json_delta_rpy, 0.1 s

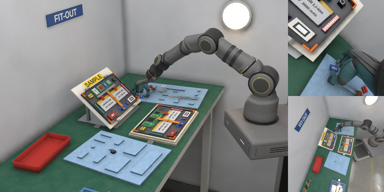R 495 -405 10, 4 6 -100, 80 -60 0, 15, tips 14 20 90, 14 59 92, 5 37 62. Base. Camera 716 1253 764, -13 -90 -41, -99 15 -3

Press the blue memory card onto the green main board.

{"arm": {"position": {"x": 0.1, "y": 0.0, "z": -1.3}}}
